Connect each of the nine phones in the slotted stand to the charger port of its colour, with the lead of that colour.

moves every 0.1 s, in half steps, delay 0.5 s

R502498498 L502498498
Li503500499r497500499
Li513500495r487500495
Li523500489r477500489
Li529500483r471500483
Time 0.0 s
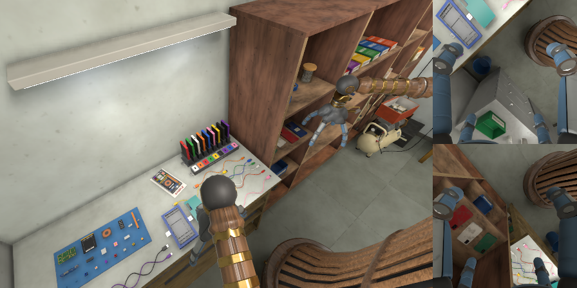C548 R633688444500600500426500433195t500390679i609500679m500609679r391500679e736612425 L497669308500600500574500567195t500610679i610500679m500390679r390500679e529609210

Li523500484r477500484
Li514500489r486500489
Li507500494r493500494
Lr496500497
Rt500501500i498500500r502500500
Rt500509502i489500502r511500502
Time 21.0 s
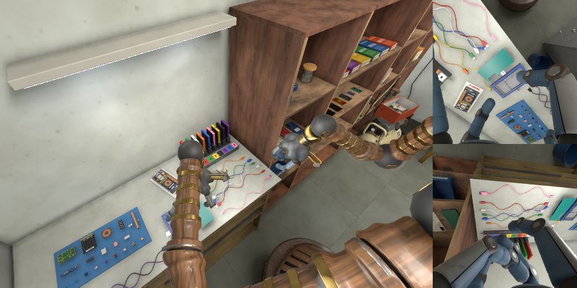C548 R566688399464592516407464499000t500533617i522500679m500493651r478500679e682675392 L476688354500600500567500426066t500543676i646500658m500458676r354500657e489616250

B505520495
Rm500487488 B507531492
B509539490
B511546489
B513550489
B513552488
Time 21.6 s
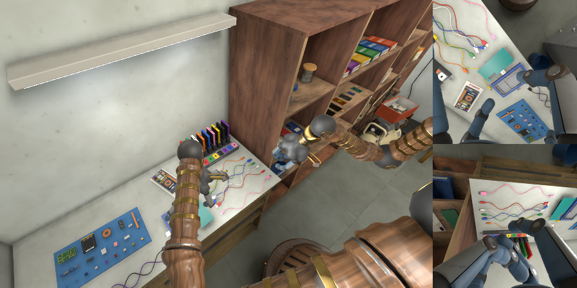C548 R565688399464592516407464500000t500533617i522500679m500493652r478500679e680675391 L474688354500600500567500425067t500543676i646500658m500457676r354500658e487616250

B512552487
Rm500487488 B512549487
B511544489
B509538491
Rt500502504 B507530493
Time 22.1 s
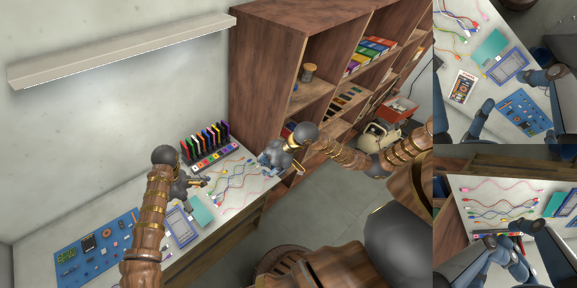C548 R546688390465592518407464503000t500533617i522500679m500493652r478500679e663675379 L454688349500600500564500423067t500543676i646500658m500457676r354500658e465616245

B505520495
Rt500502505 B502510497
hold
hold
hold
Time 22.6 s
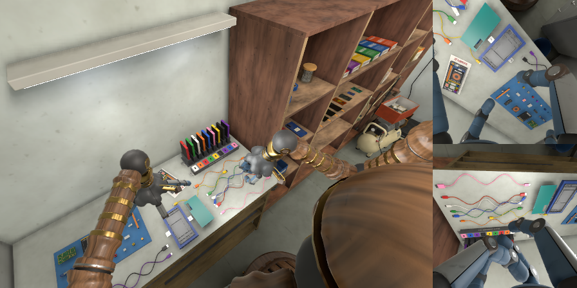C548 R528688383466592519407464507000t500532617i522500679m500493652r478500679e644675366 L435688345500600500560500420067t500543676i646500658m500457676r354500658e439616241

hold
hold
hold
Rt500502504
hold
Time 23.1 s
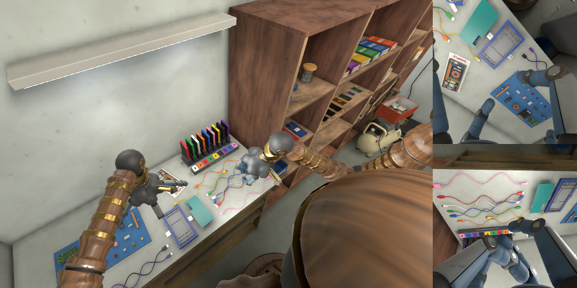C548 R525688381466592520407464508000t500533617i522500679m500493652r478500679e640675364 L431688345500600500560500420067t500543676i646500658m500457676r354500658e433616241

hold
hold
hold
R500498500
R496496500500502502500t500501505
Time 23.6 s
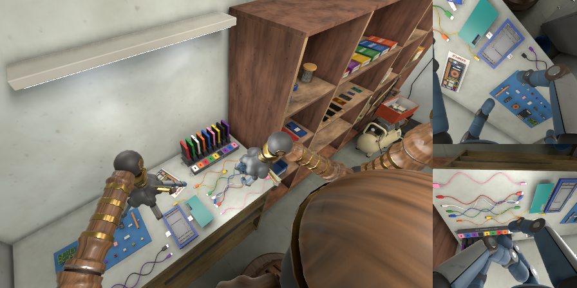C548 R524688381466592520407464508000t500533617i522500679m500493652r478500679e639675363 L430688344500600500560500420067t500543676i646500658m500457676r354500658e434616240

R496494502 L502498498
R496494504502502502500e492500504
R494492506502502504500t500502504e492498506
R492490510502504504500e488500501
R490490508502504504500t500502505e486502499
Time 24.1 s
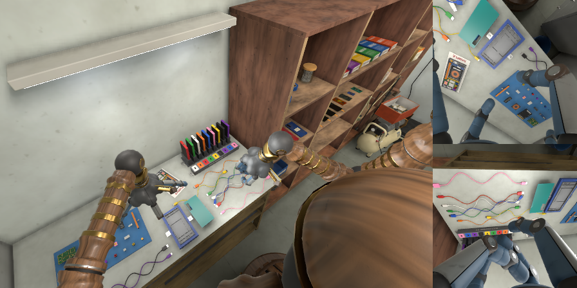C548 R524688381466592520407464508000t500533617i522500679m500493652r478500679e639675363 L430688345500600500560500420067t500543676i646500658m500457676r354500658e434616240

R488488507502504506500e486502499
R486486507502506506500e484502497
R486486509504506506500e482502497
R483486511504506506500e484502499
R483484511502506508500e482500499
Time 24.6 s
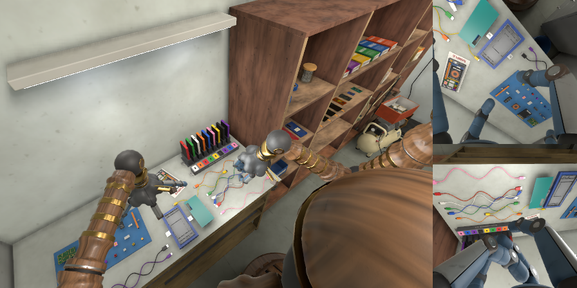C548 R521686383464591521408461511000t500533617i522500679m500493652r478500679e636675363 L430688344500600500560500420067t500543676i646500658m500457676r354500658e434616240

R482482509502506508500e482500497
R481482511502508508500t500502504e480502497
R481482511502508508500
R479482511502508510500t500502505
R480482509502510510500e480502493
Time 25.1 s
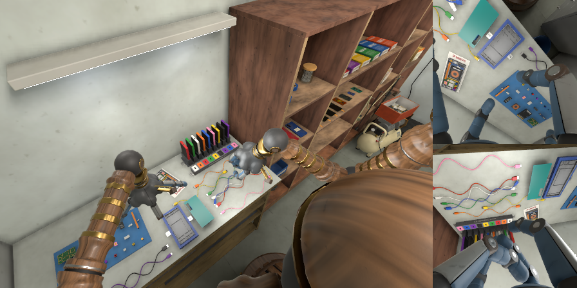C548 R516682386461588525411456514000t500533617i522500679m500493652r478500679e632676363 L430688344500600500560500420067t500543676i646500658m500457676r354500658e434616240

R482482509502510510500e478502489
R482482509502508510500e480502491
R481484511502510510500e480500491
R482486509502510508500e480500491
R484486507502510508500e480500489
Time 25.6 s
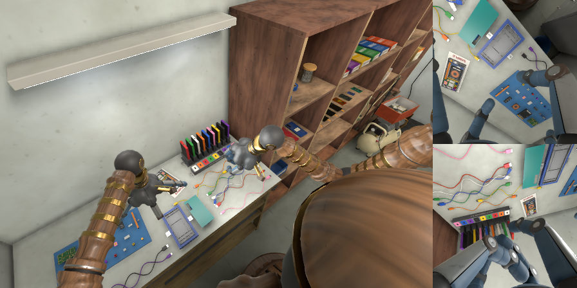C548 R509678389456585529416450521000t500533617i522500679m500493652r478500679e627676362 L430688344500600500560500420067t500543676i646500658m500457676r354500658e434616240

R484486509502510510500t500502504e483502487
R486488509500510510500e483502487
R488490507500510508500e483502487
R488492505500510508500t500502505e485502485
R490492506500512508500e487502485
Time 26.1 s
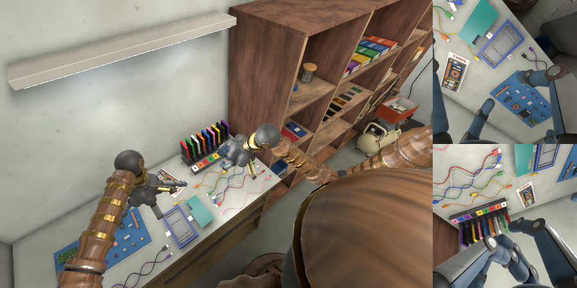C548 R503673392453582533422444528000t500533617i522500679m500493652r478500679e621676359 L430688344500600500560500420067t500543676i646500658m500457676r354500658e434616240

R492494508500512508500e487502485
R492496508500510508500e489502485
R494500506500510506500e491502486
R496500506500510506500e491500484
R498502504500510506500t500502504
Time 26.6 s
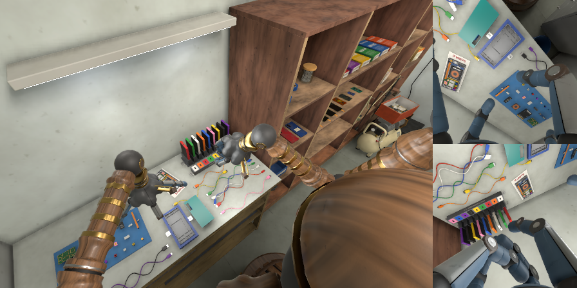C548 R498671394450578537430438536000t500533617i522500679m500493652r478500679e617677355 L430688344500600500560500420067t500543676i646500658m500457676r354500658e434616240

R500504504498510506500e495502486
R502506506498510504500t500502505
R502508504500510504500e495502486
R504508506500510504500e497502482
R504510504500510504500e497500484
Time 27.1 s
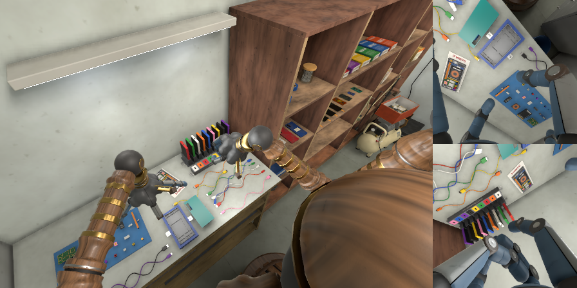C548 R495671396450576542438435543000t500533617i522500679m500493652r478500679e614678350 L430688344500600500560500420067t500543676i646500658m500457676r354500658e434616240

R506510506500510502500t500501505e499500488
R508512504500508502500e498502490
R510512506500508502500e500502490
R510510506500508502500t500502504e500500492
R508510504500508502500e500500492
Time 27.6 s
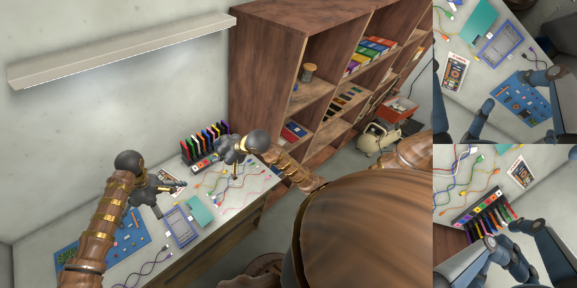C548 R495673398451575545444434550000t500533617i522500679m500493652r478500679e613678345 L430688344500600500560500420067t500543676i646500658m500457676r354500658e434616240

R510512504502508500500t500502505
R510512504502506500500
R510510506500506500500
R510510504500506500500
R510510504500506502500
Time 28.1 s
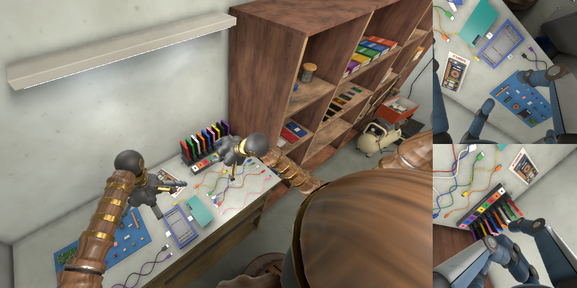C548 R496676400454574549450433555000t500533617i522500679m500493652r478500679e614679341 L430688344500600500560500420067t500543676i646500658m500457676r354500658e434616240

R510510504502504502500
R512506505502504500500
R510506504500504500500t500502504
R508506502500504500500
R508506502t500502505
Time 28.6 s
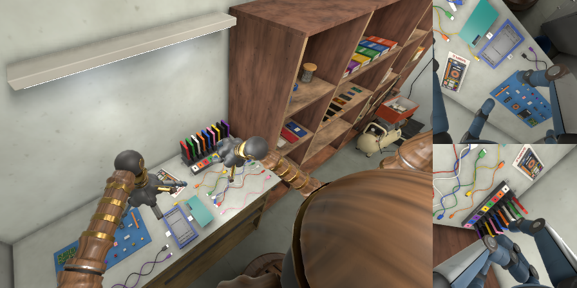C548 R498680402457574552453433557000t500533617i522500679m500493652r478500679e615679339 L430688344500600500560500420067t500543676i646500658m500457676r354500658e434616240

R508504502502502500500
R508502502
R506502500500502500500
hold
R504500500
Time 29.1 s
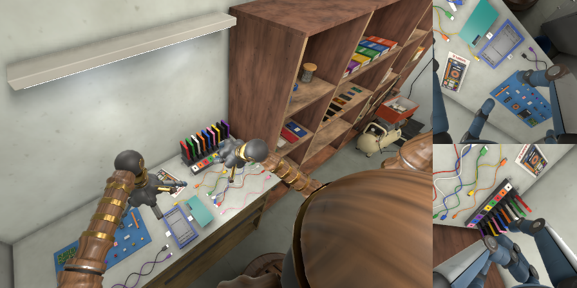C548 R500682403459573554456432559000t500533617i522500679m500493652r478500679e617679338 L430688344500600500560500420067t500543676i646500658m500457676r354500658e434616240

hold
Rt500501504
hold
Rt500502505
R504496498t500502505m500487488 Lt500497496m500503496
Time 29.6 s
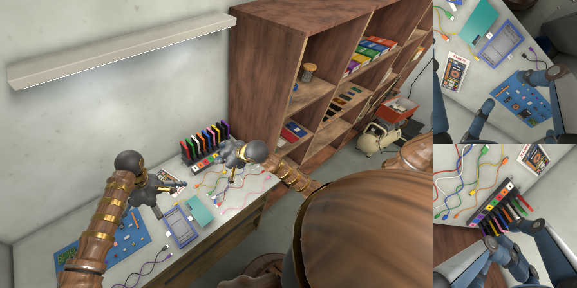C548 R501683404459573555456432559000t500533617i522500679m500493652r478500679e618679337 L430688344500600500560500420067t500543676i646500658m500457676r354500658e434616240

R510486490 Lt500493491m500509488
R517474483 Lt500489488m500512488
R525460473502500502500 Lt500488491m500511491
R531448471504500502500 L508500500m500510497
R539438484510500506500 L524508505502500500500m500506499
R546432498517500513500t500502504 L544520510504500500500t500498500m500505500
R551428512523502517500 L567532517506500502500t500498500m500505500
R553426522527502519500t500502505 L585540522508500502500t500496500
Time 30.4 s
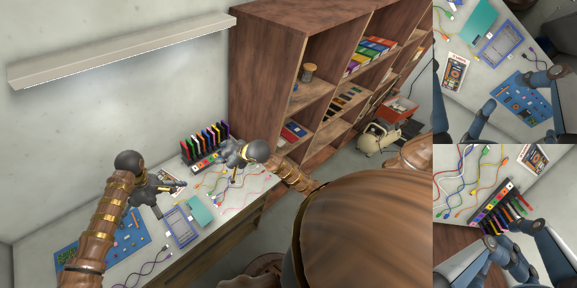C548 R502680402459573555456432559000t500533617i522500679m500492651r478500679e618679337 L430688344500600500560500420051t500536667i646500658m500465666r354500658e434616240

R551428528527500519500 L593544522508500502500t500497499m500503498e523542513
R546434538525500517500 L591544524508500502500t500491495i495500505m500511492r504500504e521540513
R536446556519500513500 L589546524510500502500t500499499i500500501m500503498r501500500e525544515
R523460575512502509500 L591546522510500502500t500495497i495500504m500508496r503500503
R512470589 L591544524510500500500t500502503i502500498m500494505r498500498
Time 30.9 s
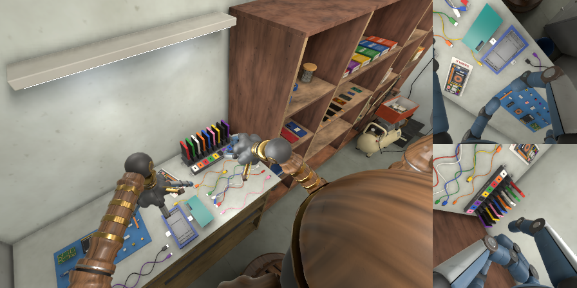C548 R512663400453562563463422550000t500532617i522500679m500492651r478500679e626680329 L439693347500600503560502420032t500527663i646500658m500475663r354500658e436621241

R510476597 L589546524508500500500
R510476597t500502504 L591546524508502502500
R508476596 L591544522508502502500m500497501r496500496
R508476594t500502505 L587548520e533538531
R510476595 L579556520498500500500r495500496
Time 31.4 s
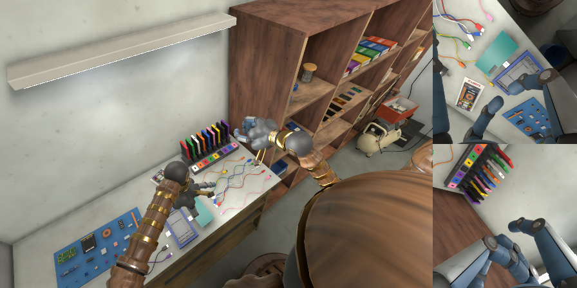C548 R522646413446543572474410535000t500532617i522500679m500492651r478500679e633680324 L463706354497599511560510420018t500521660i643500660m500483659r356500660e443634245

R510476595 L567568519488500497500
R508478590 L551576516478500495500
R507484572 L536564512478500495500r499500499
R506488548 L526546505484500495500
R505490518 L514522499492500498500
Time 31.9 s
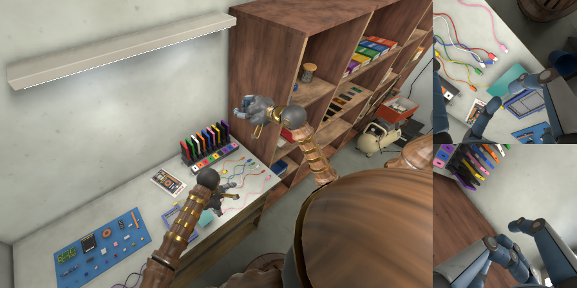C548 R523640440446543573475410534000t500533617i522500679m500492651r478500679e621680340 L487719361496598517559516421024t500522663i645500658m500478663r357500661e453646252

R504494500t500502504
hold
Rt500502505
hold
hold
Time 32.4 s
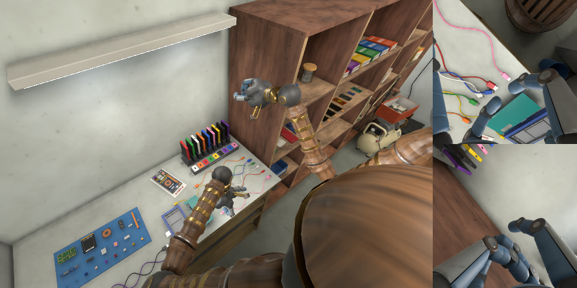C548 R524636462446543573475410535000t500532617i522500679m500492652r478500679e613677354 L500737365500600501559501420025t500522663i645500658m500478663r354500657e462654268

R500500500 L498500502
R500500498 L498500502
hold
hold
Rt500502504 L502498498
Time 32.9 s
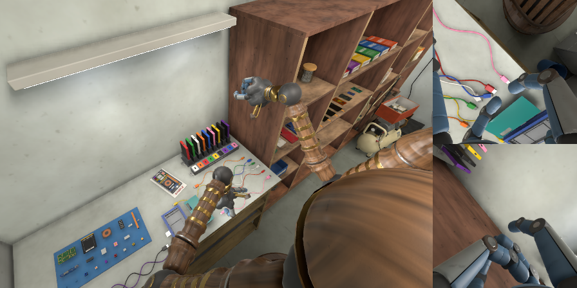C548 R524635462446542573475409534000t500533617i522500679m500492651r478500679e613677355 L500737364500600500559500420025t500522663i645500658m500478663r354500657e462655268

hold
Rt500502505 L502506498500498500500t500499499m500501499
L504518498500492500500t500496498i497500503m500506497r503500503
L506532496500488502500t500499499i501500500m500502499r501500501
R502498498 L508544496500484502500t500496498i496500503m500506497r503500503e520514501
L508544496500486500500t500501501i501500499m500498502r499500499
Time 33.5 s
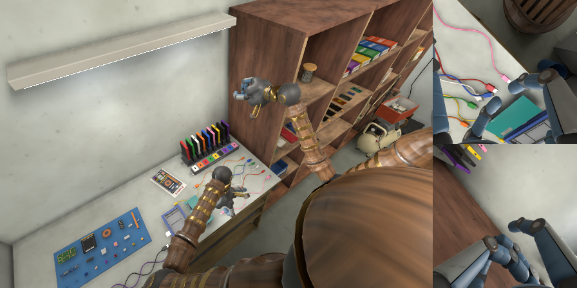C548 R524635462446542573475409534000t500533617i522500679m500492652r478500679e613677355 L500738365500600500559500420025t500522663i645500658m500478663r354500657e462655268

L504536496500492500500i502500498
L504528498i505500496
Rt500502504 L504518498i505500496
L502510498
Rt500502505 Li501500499
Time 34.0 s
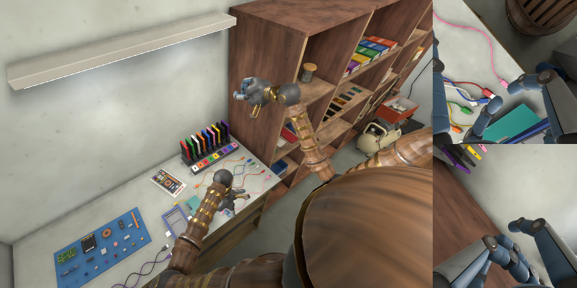C548 R524635462446542573475409534000t500533617i522500679m500492651r478500679e613677355 L500745365500600500566500425019t500519661i644500659m500481661r355500659e465657268

L502500496i501500499
L506500492
L509500488i502500498
L513498485
L513498485
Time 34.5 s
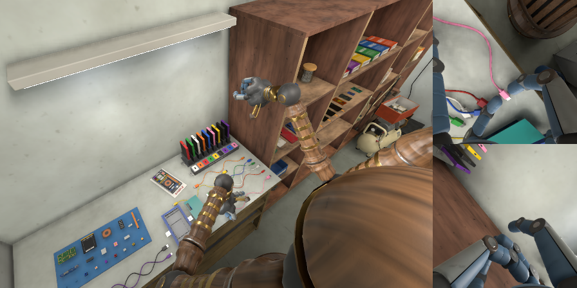C548 R524635462446542573475409534000t500533617i522500679m500492651r478500679e613676355 L501752364500600499569500427021t500520662i645500658m500479663r354500658e468659268

L504500490
Rt500502504 L494500496i503500497
L490500500
Rt500502505 L492500502
hold
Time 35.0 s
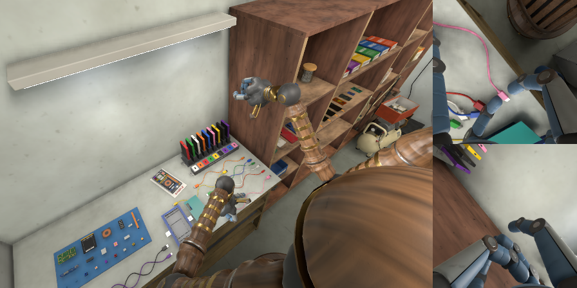C548 R524635462446542573475409534000t500532617i522500679m500492651r478500679e613676355 L503752362500600500569500427021t500520662i644500659m500479663r354500658e468660266

hold
hold
hold
hold
L502498498
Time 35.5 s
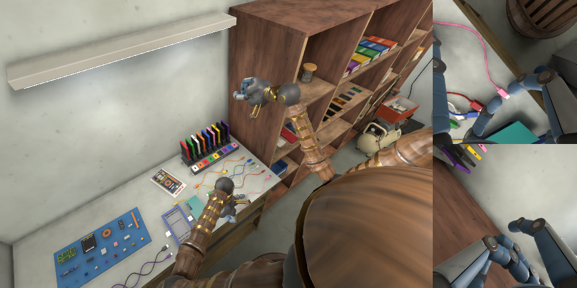C548 R524635463446542573475409534000t500533617i522500679m501492651r478500679e613676355 L501752361500600500569500427021t500520662i644500660m500479663r354500658e468659265

Rt500502504
L502498496
Rt500502505
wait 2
L502498500500506500500
L502498500500512500500
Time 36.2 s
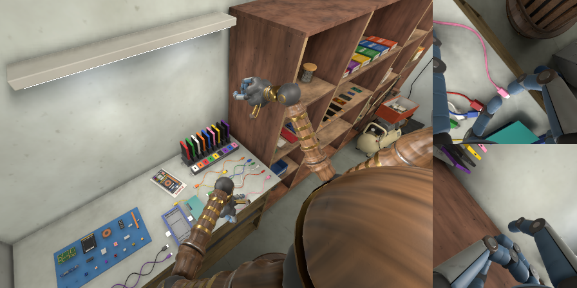C548 R524635462446542573475409534000t500533617i522500679m501492651r478500679e613676355 L501752361500600500569500427021t500520662i644500660m500479663r354500658e468659265

L502500500
L502504498
Rt500502504
hold
Rt500502505
hold
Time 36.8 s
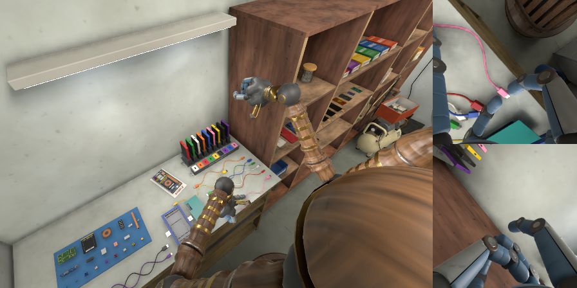C548 R524635462446542573475409534000t500532617i522500679m501492651r478500679e613676355 L502752361500600500565500424021t500520662i644500660m500479663r354500658e467659266

Lt500501501
L502502498m500500501
L502504498
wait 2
Rt500502504 Lt500496501i502500498m500504501
hold
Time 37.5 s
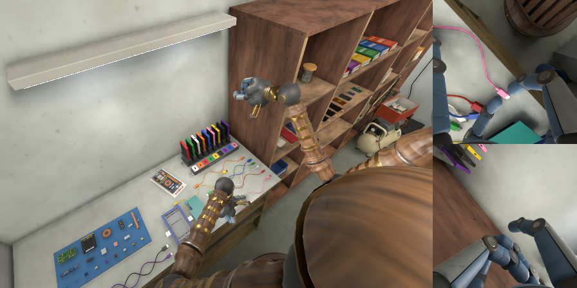C548 R524635462446542573475409534000t500533616i522500679m501492651r478500679e613676355 L502753361500600500565500424021t500520662i644500660m500479662r354500658e467659266

Rt500502505 Lt500496501m500504501
Lt500496500m500504500
Lt500496501m500504501
Lt500496501m500504501
Lt500499499m500503498r501500501
Lt500494493i499500500m500512490r504500504
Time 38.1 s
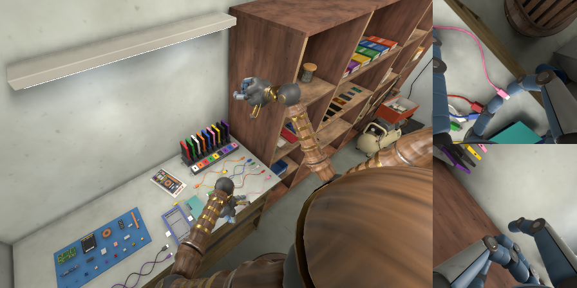C548 R524635462446542573475409534000t500533617i522500679m501492651r478500679e613676355 L502753361500600500565500424015t500517662i643500660m500482662r354500658e467659266

Lt500488489i496500503m500519483r507500506
Rt500502504 Lt500487489i493500506m500520483r508500507
Lt500487490i492500506r508500506
Rt500502505 L500502498i492500506r508500506
Li491500506r508500506
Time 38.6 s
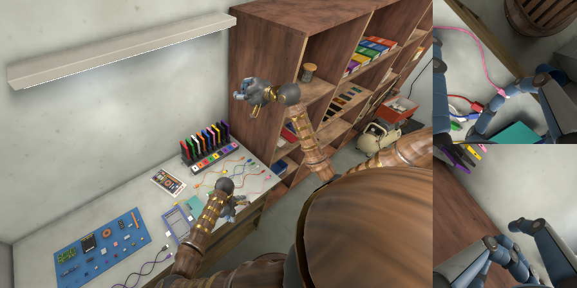C548 R524635462446542573475409534000t500532617i522500679m501492651r478500679e613676355 L502753361500600500565500424007t500513663i643500661m500486663r354500658e467659266

Li492500506r508500506
hold
hold
Li491500506r508500506
hold
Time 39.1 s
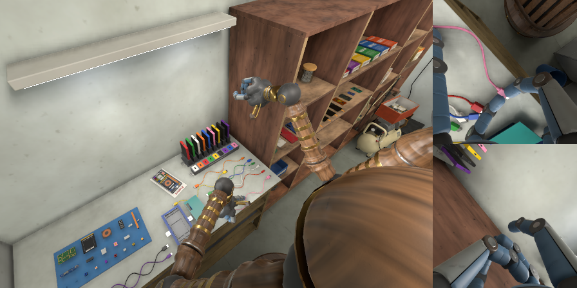C548 R524635462446542573475409534000t500533617i522500679m501492651r478500679e613676355 L502753361500600500565500424006t500512661i638500664m500487661r360500663e467659266

Rt500502504
L502496498500504502500
Rt500502505 L502484500500508502500
L504466500500514500500i492500505r507500505
L504446502500524500500i492500505r505500503e467474517
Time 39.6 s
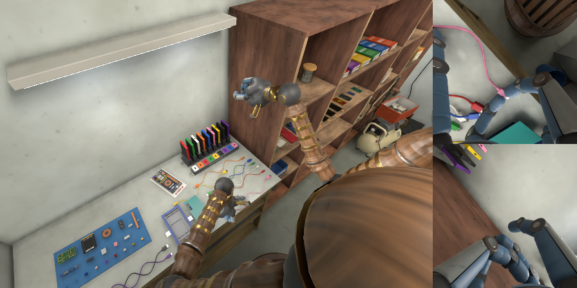C548 R524635462446542573475409534000t500532617i522500679m501492652r478500679e613676355 L502753361500600500565500424006t500512661i637500665m500487661r362500664e467659266

L504436504500534500500i492500505e457464524
L504436506500546500500i493500504e453456532
L502438508498552500500r504500502
L500438510498556500500
Rt500502504 L500440510500558500500i498500501r505500502
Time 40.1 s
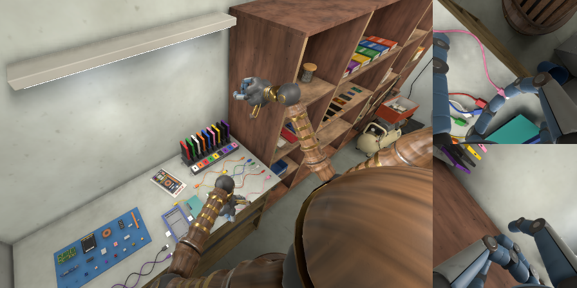C548 R523635463446542573475409534000t500533617i522500679m501492651r478500679e613676355 L502747361500600500558500419006t500512661i629500671m500487661r370500670e465657266

L500442510500558500500i498500501r505500502
Rt500502505 L500440510498558498500r505500502
L500440510498558498500r506500503
L500440510500558500500e462434538
L500442508500558500500e466432539
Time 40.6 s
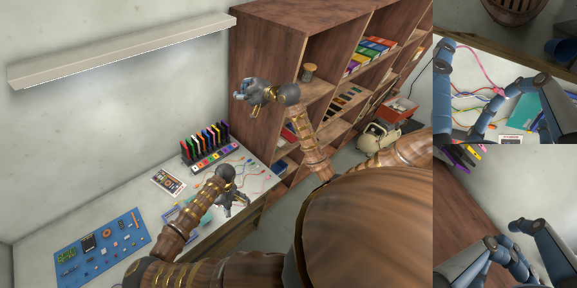C548 R523635463446542573475409534000t500533617i522500679m501492652r478500679e613677355 L502730364499600500515500401006t500512661i621500675m500487661r375500673e452645274

L500442510500558500500e470436535
L500440510500558500500e474438533
R505504488500498500500 L500440510500558500500e477436531
R507516470500494500500t500502504 L500440510500558500500
R510534448500490500500 L500440508500558500500
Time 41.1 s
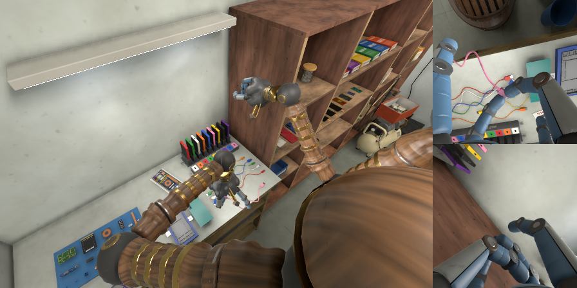C548 R523635462446542573475409534000t500533616i522500679m501492651r478500679e613677355 L501714367500600500459500409006t500512661i619500676m500487661r383500677e441629283

R513546427500488500500t500502505 L502440508498558500500
R514554413500486500500 L500440508498556500500
R514558411500484500500 L500442508500554500500
R514558413500484498500 L500444508500544500500
R514558413498484498500 L500448506500530500500e493456514
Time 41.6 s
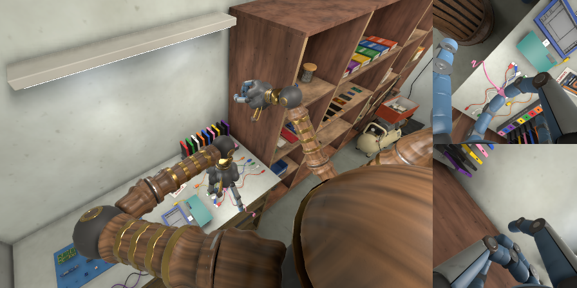C548 R524638458444543571474410534000t500533617i522500679m501492651r478500679e615677352 L501698370500600501416500445006t500512661i619500676m500487661r384500677e434611292

R514558413498486500500 L500452502500516500500e494462508
R514560413498486500500 L502456500e496470506
R514558413500484500500t500502504 L502464498
R514558413500484500500 L502470500
R514560413498484498500t500502505 L502478498
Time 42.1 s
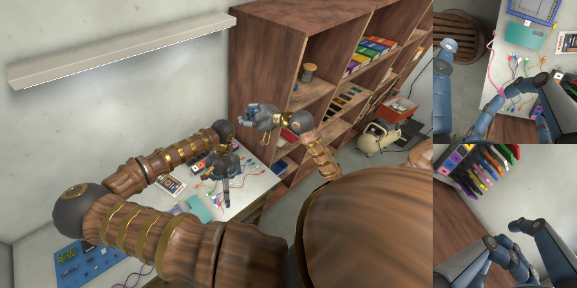C548 R527654434435543563468410530000t500533617i522500679m501492651r478500679e631680328 L500682372500600500400500490006t500512661i619500676m500487661r384500677e430595297

R514558413498484498500 L502480500
R514558415498484500500 L502482500
R514560413498484500500 L502482500
R514558413500484500500 L502482498
R514558413500484500500 L502480498
